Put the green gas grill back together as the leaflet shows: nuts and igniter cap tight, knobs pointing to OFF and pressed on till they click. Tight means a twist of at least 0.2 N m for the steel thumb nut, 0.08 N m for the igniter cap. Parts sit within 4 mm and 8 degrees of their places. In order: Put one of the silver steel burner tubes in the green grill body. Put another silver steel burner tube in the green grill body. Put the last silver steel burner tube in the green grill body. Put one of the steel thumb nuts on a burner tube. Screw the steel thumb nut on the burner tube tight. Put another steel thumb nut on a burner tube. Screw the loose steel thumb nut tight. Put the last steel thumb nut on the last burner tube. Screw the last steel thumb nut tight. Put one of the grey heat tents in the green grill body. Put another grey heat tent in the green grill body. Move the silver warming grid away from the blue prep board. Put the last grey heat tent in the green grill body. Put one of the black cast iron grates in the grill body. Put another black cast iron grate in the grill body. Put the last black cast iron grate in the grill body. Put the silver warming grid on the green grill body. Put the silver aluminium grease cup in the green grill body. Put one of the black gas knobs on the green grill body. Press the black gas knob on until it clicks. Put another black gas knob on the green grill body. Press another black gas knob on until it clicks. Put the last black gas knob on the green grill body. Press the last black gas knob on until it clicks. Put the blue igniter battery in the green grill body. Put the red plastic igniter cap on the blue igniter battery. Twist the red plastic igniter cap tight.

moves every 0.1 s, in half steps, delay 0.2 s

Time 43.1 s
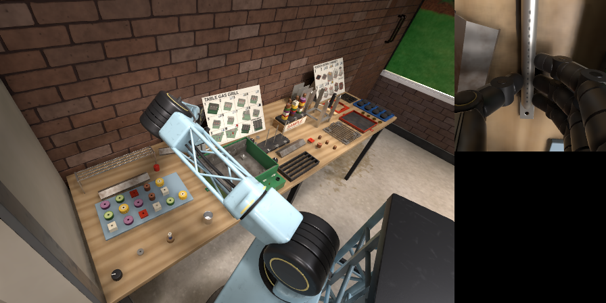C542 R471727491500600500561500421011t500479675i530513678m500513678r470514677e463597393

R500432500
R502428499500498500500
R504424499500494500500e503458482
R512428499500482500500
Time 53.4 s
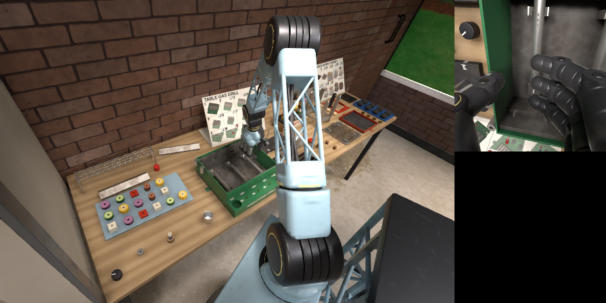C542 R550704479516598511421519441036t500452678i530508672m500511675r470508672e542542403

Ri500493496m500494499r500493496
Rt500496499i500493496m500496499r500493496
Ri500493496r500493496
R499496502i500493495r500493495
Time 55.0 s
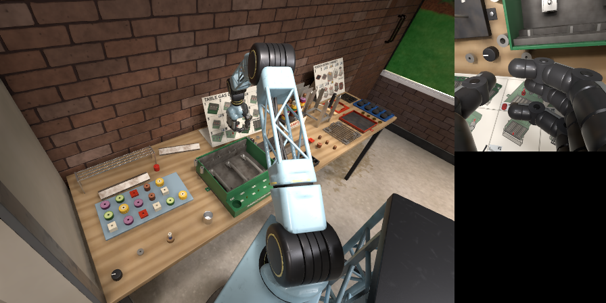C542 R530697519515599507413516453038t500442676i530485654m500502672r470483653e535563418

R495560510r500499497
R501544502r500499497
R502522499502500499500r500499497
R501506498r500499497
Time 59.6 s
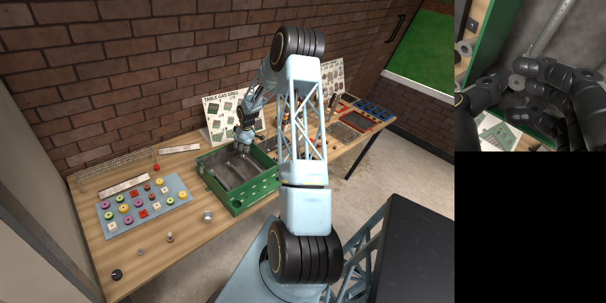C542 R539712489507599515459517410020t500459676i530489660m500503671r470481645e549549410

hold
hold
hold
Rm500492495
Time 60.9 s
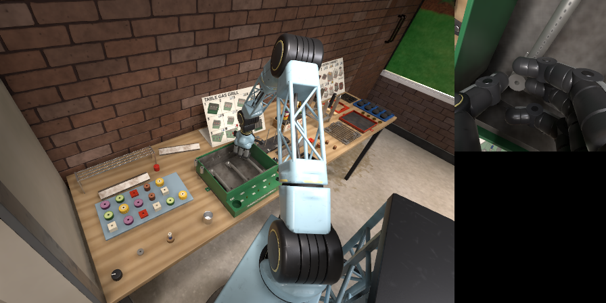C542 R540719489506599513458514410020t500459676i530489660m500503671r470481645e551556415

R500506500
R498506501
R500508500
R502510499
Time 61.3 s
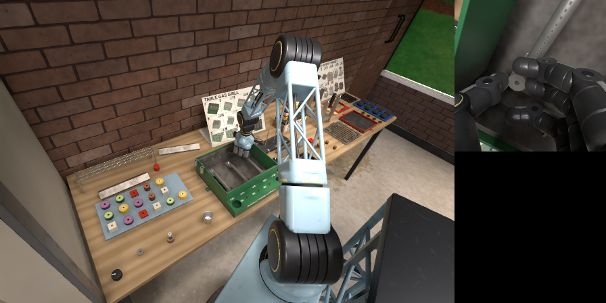C542 R540720489506599513458514410020t500459676i530489660m500503671r470481645e551556416

R500510500
R500506500
R500500500
hold
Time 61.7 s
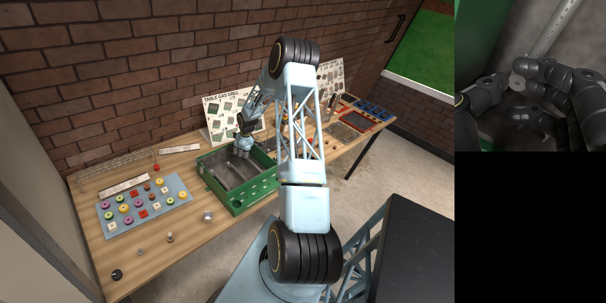C542 R539722489506599513458514410020t500460676i530489660m500504671r470481645e550558417

R500500500
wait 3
Rt500504499i500499498m500498500
Rt500481501i500496496m500504503
Rt500480501i500496496m500504503
Rt500480500i500497496m500504503
Rm500501501
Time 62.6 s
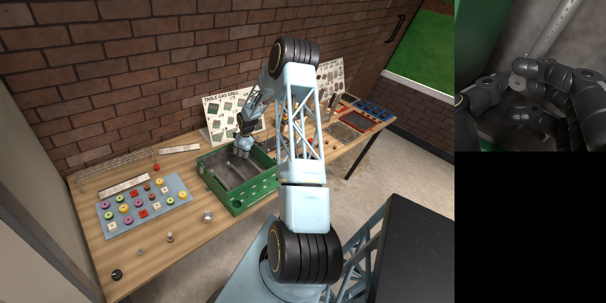C542 R539721489506599513458514410025t500457676i530488658m500505672r470481645e550558416

Rt500497499m500499500
Rt500501499m500498500
hold
hold
Rt500501500m500499501
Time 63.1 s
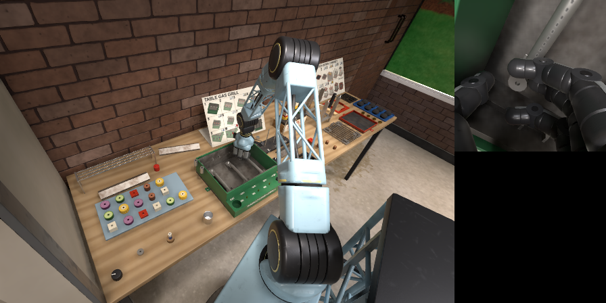C542 R540722489506599513458514410043t500440676i530485654m500507675r470481645e550558417

hold
Rm500499500
hold
R498502499m500499499
R477506492m500498499
R459512483m500499499
R466508468
R490502457m500501500
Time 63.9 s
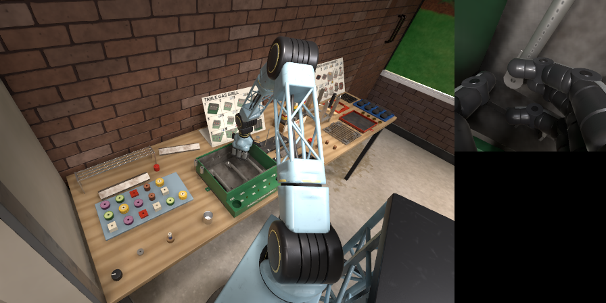C542 R536723488506599513458514410041t500441676i530485654m500505675r470481645e549558417

R523500456m500501501
R548502459t500508500
R553500482t500519500
R531500514t500520501
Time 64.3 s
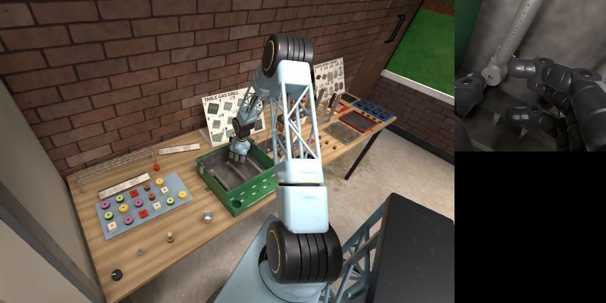C542 R536723482506599514460515410054t500428675i530485654m500506675r470481645e545556415

R499500538t500512500
R480500539t500507499
R463500523
R456500505t500503500
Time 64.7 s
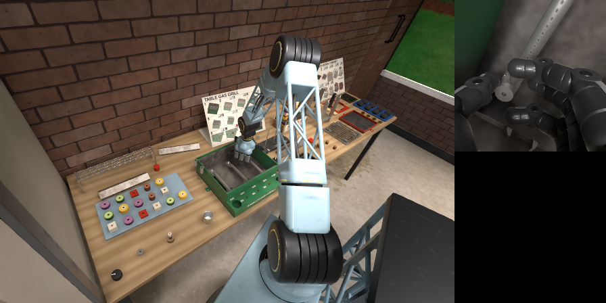C542 R540723485506599513459514410036t500447676i530485654m500506675r470481645e551556416

R467500480t500502500
R490498459
R519500451
R553502453
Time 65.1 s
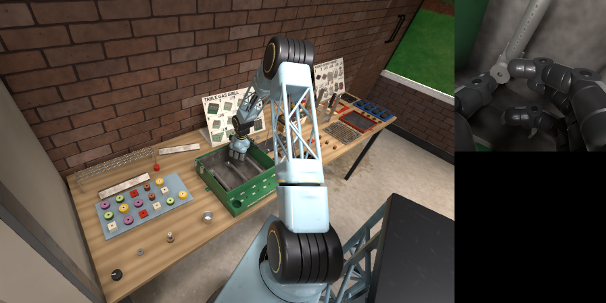C542 R533723485505599513458514410039t500443675i530485654m500506675r470480645e546558416

R562500476t500510500
R540500503
R498500536
R478502540
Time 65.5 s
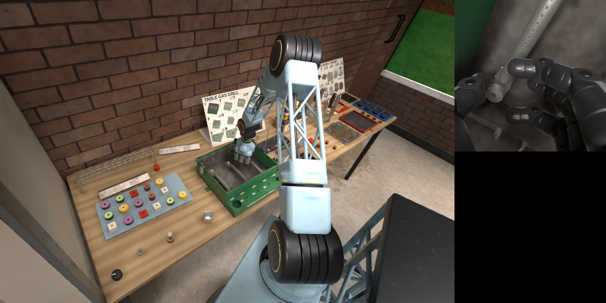C542 R542723480505599513460514410043t500440675i530485654m500506675r470481645e550555415

R466498525
R457498504
R467500480
R491500463
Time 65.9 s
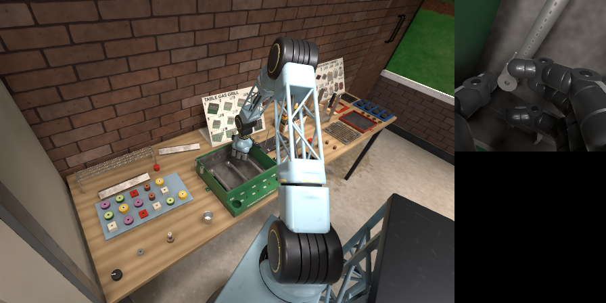C542 R536723487506599513459514410038t500444675i530485654m500506675r470481645e549558417

R522498454t500504500e498478486
R552500456e518480489
R556500479e526492497
R532500509t500513501e522506504
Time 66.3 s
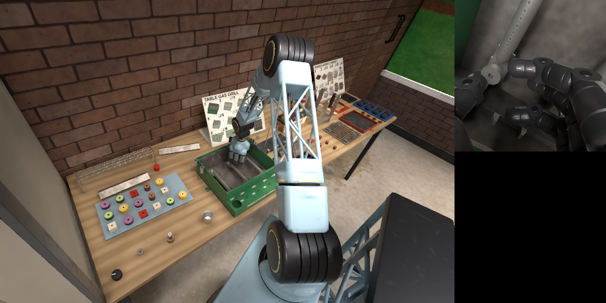C542 R535724482505599513460514409053t500429674i530485654m500506675r470481645e546556415

R499500538e507516510
R478500540e491518511
R463498523e477512507
R457500504e470506503
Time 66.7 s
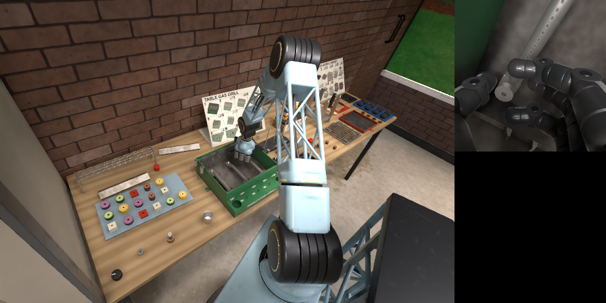C542 R540724485506599513459514410040t500442675i530485654m500506675r470481645e551557416

R470500482e473494493
R491500463e482484487
R522498454t500502500
R550500456
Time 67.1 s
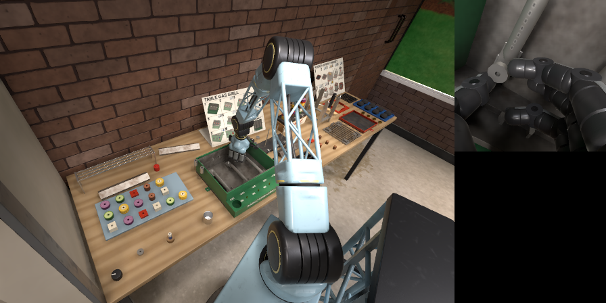C542 R533724485506599513458514410043t500440675i530485654m500506675r470480645e546558416

R557500481
R532500511t500513501
R501500537
R480500539
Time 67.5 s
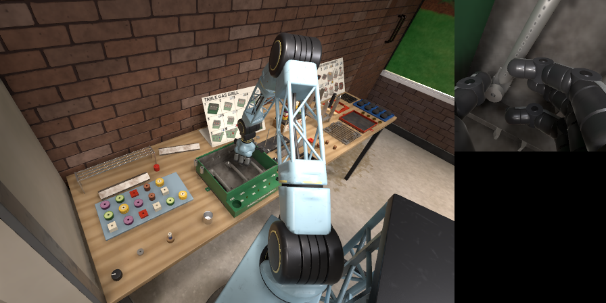C542 R541723480506599513459514410044t500438675i530485654m500506675r470481645e549555415

R464498525
R456500507
R469502480
R491500461
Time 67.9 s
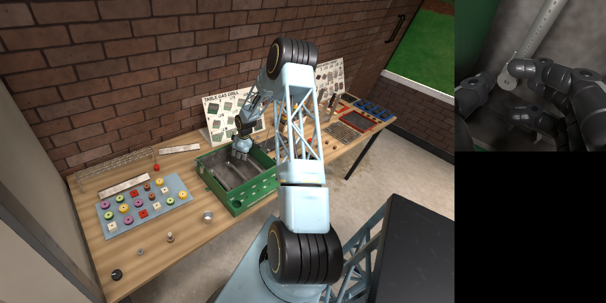C542 R536724487506599513459514410042t500441675i530485654m500506675r470481645e549558417

R520498455t500502500
R550500458
R555498482
R529498514
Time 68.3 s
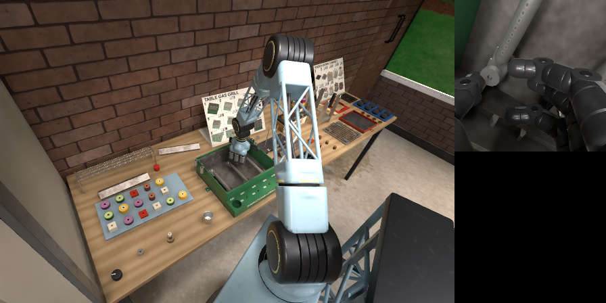C542 R536724482506599513460514410055t500428674i530485654m500506675r470481645e546556415

R499500540
R480502539
R465500523t500502500
R456500507
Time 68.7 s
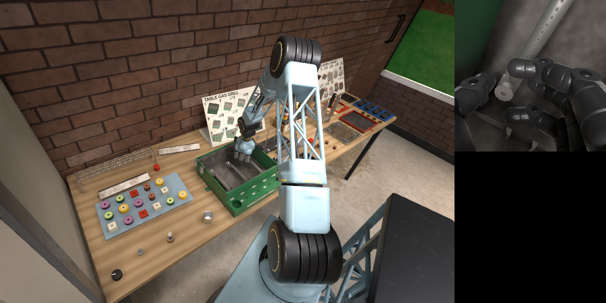C542 R540724485506599513459514410041t500441675i530485654m500506675r470481645e551557416

R468500482
R491498461
R522498454t500503500
R550500456
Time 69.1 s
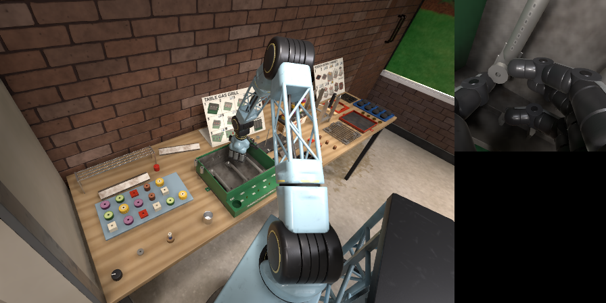C542 R533724485506599513458514410043t500439675i530485654m500506675r470480645e547558416

R555498480e522492498
R529500512t500513501e516506506
R499502540e505516511
R485502540e495518512
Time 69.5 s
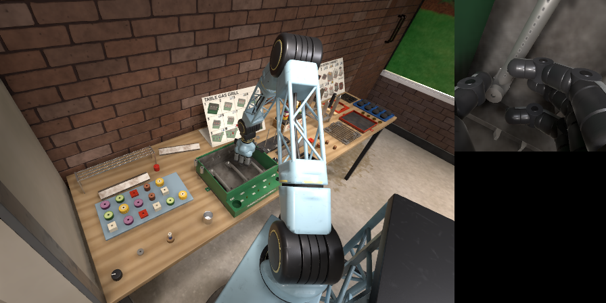C542 R541723480506599513459514410043t500439675i530485654m500506675r470481645e550555415

R484498523t500501500e492510507
hold
hold
hold
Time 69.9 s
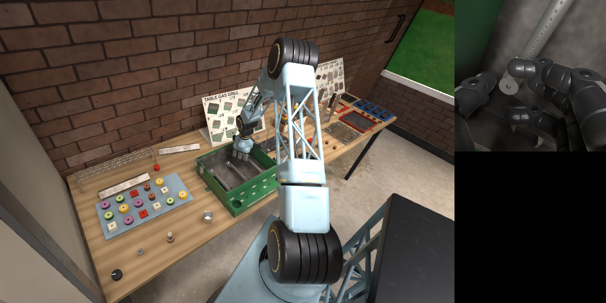C542 R539724487506599512459514410041t500442675i530485653m500506675r470481645e550558417

R479500500
R462500499
R467500480
R491498461
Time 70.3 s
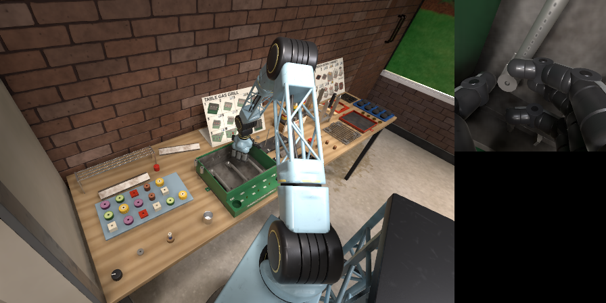C542 R536724487506599513458514410041t500442675i530485653m500506675r470481645e549558417

R523498456t500502500
R550500458t500508500
R555498480
R531500512t500514501
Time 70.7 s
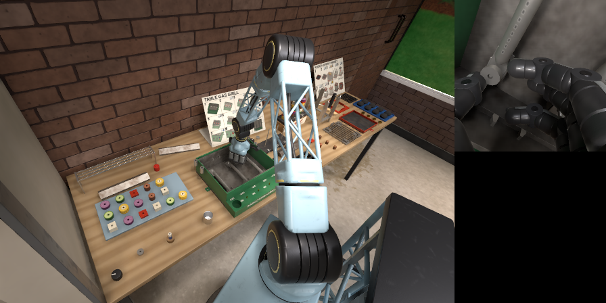C542 R536724482506599513460514409054t500428674i530485653m500506675r470481645e546556415

R499502540
R478502540
R463498523
R457500504
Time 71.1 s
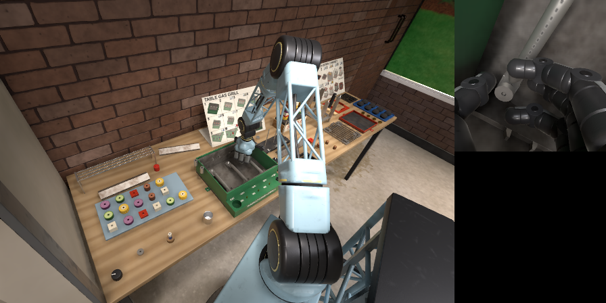C542 R540724485506599513459514410041t500442675i530485653m500506675r470481645e551557416

R470500482
R491500463
R523498456t500503500
R552500456
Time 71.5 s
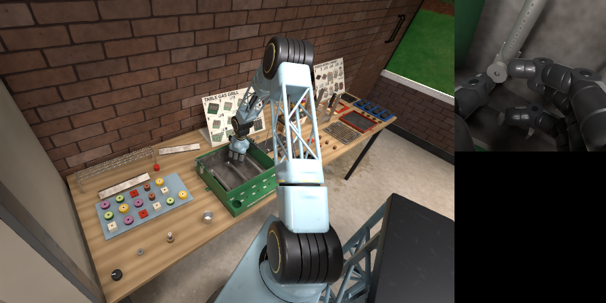C542 R533724485506599513459514410043t500440675i530485653m500506675r470481645e546558416

R556500479
R531500512t500514501
R497500540
R478502540
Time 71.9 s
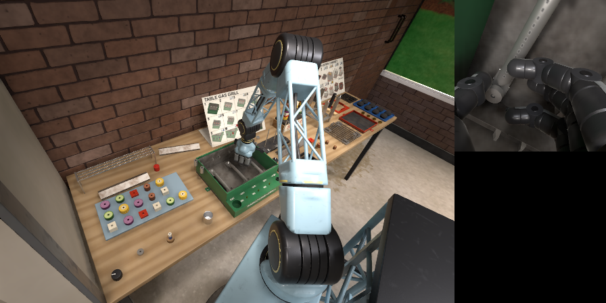C542 R542724480506599513459514410043t500440674i530485653m500506675r470481645e550555415

R465500523e473514508
R458500506e465504502
R470500482e469492493
R491498461
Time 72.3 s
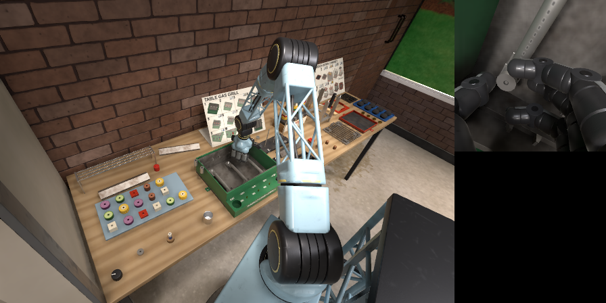C542 R536724487506599512459514410040t500442675i530485653m500506675r470481645e549558417

R522498454t500502500
R550500458t500509500
R557500481
R531500512t500513501
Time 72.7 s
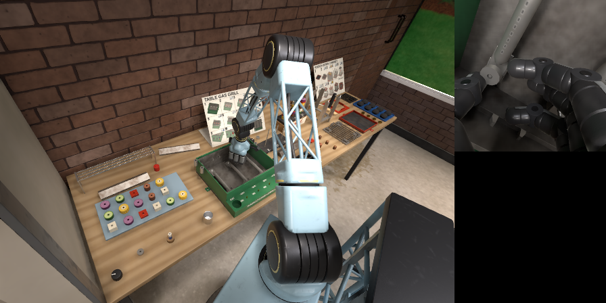C542 R536724482506599513460514409055t500428674i530485653m500506675r470481645e546556415

R499500538
R478500540
R463500523i500501501
R456502507
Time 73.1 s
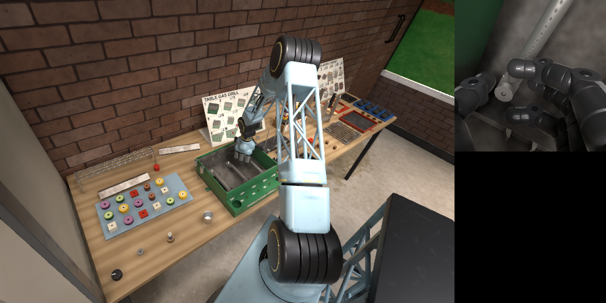C542 R540724485506599513459514410041t500441674i530485653m500506675r470481645e551557416

R470500482
R491498461
R523498456t500502500
R550500458t500508500
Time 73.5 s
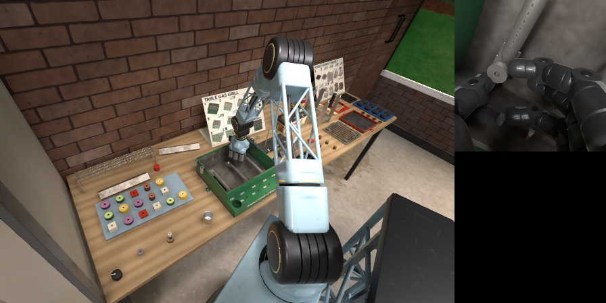C542 R533724485506599513459514410044t500439674i530485654m500506675r470481645e546558417

R555498482t500514501
R531500512
R499502538
R480502539
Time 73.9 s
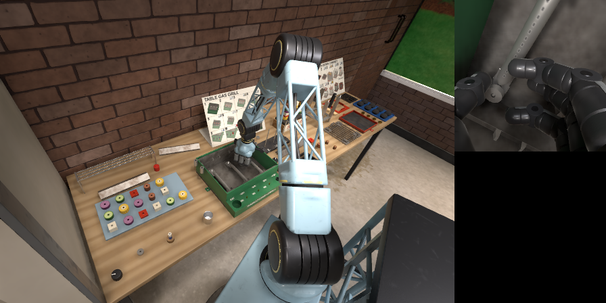C542 R541724480506599513459514410044t500439674i530485654m500506675r470481645e550555415

R464500525i500500501
R458500506
R470500482
R491498461t500502500
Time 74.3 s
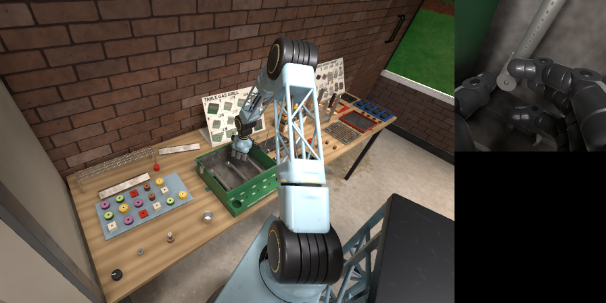C542 R536724487506599512458514410039t500443675i530485654m500506675r470481645e549559417

R522500454t500505500
R550500456t500511500
R556500479t500512501
R532500509t500514501e518506505
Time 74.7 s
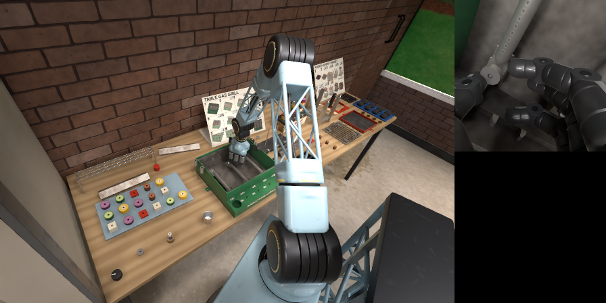C542 R535724482506599513460514409053t500429674i530485654m500506675r470481645e547556415

R499500538e501516510
R478502540e489518512
R463500523i500501500
R456502507i500502501
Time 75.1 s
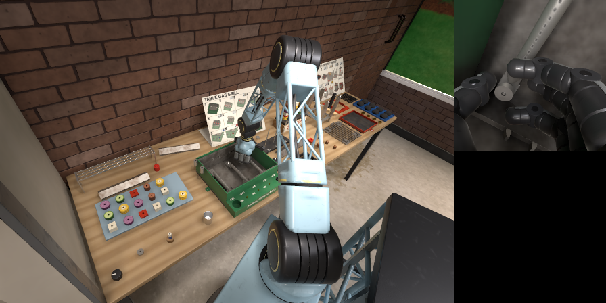C542 R540724485506599513459514410040t500442675i530484653m500506675r470481645e551557416

R470500482
R491498461i500501500
R523498456t500504500i500499500
R550500456i500499500
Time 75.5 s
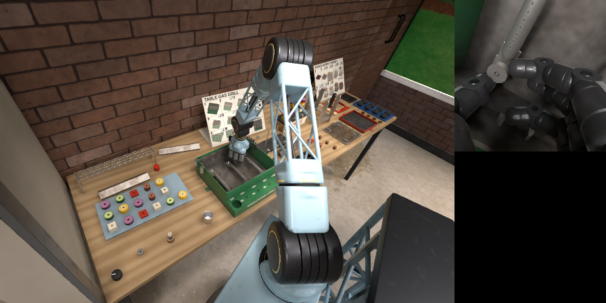C542 R533724485506599513459514410043t500440675i530486654m500506675r470481645e546558417

R556500479
R532500509t500513501
R499500538
R482502539t500501500
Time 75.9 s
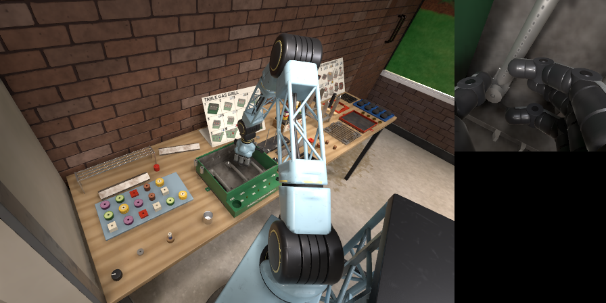C542 R541724480506599513459514410043t500440675i530485654m500506675r470481645e550555415

R486500523i500501501
R494500508i500502501
Ri500502502
Ri500502502
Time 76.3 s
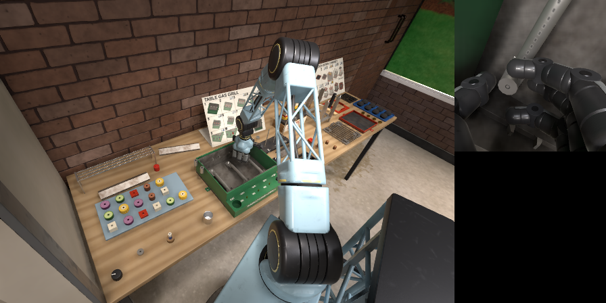C542 R539724487506599513458514410041t500442675i530485653m500506675r470481645e550558417

R498502501i500502503
R480502502
R462502499
R467502480
R491500461
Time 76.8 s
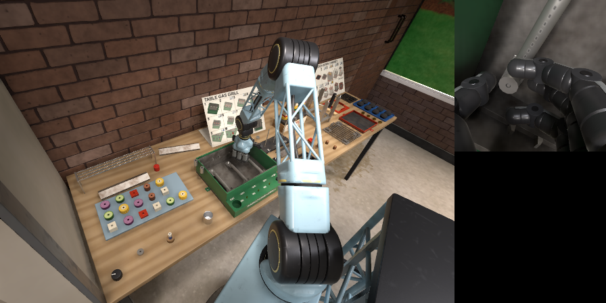C542 R538724487506599513458514410041t500442675i530485654m500506675r470481645e549559417

R524498455t500502500i500499499
R550500458t500508500i500499498
R556498479
R530500510t500513501i500499499
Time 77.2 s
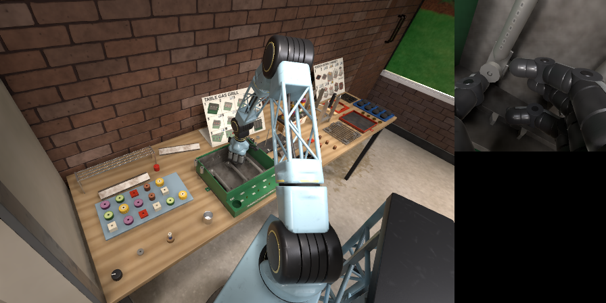C542 R534724483505599513460514409052t500430674i530487656m500506675r470481645e546556415

R497500538
R479502542
R466502525e476514509
R458502506e465506502
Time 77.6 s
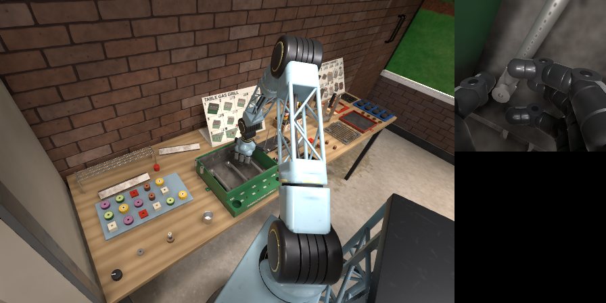C542 R541724484506599513459514410042t500441675i530485653m500506675r470481645e551557416

R468500482i500502502
R489498464i500501501
R514498463t500502500
R532500468t500507500i500500499
